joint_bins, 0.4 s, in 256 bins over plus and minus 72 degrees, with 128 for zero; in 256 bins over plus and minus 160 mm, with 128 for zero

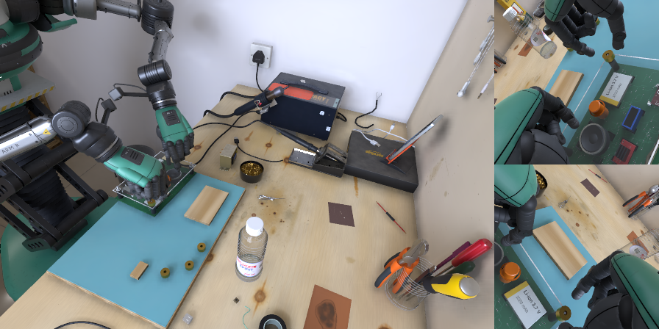R joints 49 24 -42 97 31 -76 21, 578 -62 79, 1 -1 -100, 92 39 0, 18, tips 15 24 124, 15 69 126, 6 44 74, -10 41 66, -21 39 59. L joints 83 45 -89 104 56 -50 35, 540 72 67, 0 -1 -100, -84 54 0, 32, tips 15 -14 125, 15 -79 125, 6 -43 74, -10 -40 66, -22 -39 60. Torso joints 217. Base. Camera 926 -399 558, -27 72 -64, 91 41 7

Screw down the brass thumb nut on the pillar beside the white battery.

127 128 127 126 127 130 128 42 128 130 128 128 126 128 128 128 128 128 128 128 128 128 128 128 128 128 128 128 128 128 86 128 128 128 128 128 128 128 128 128 128 128 128 128 128 128 128 128 128 128
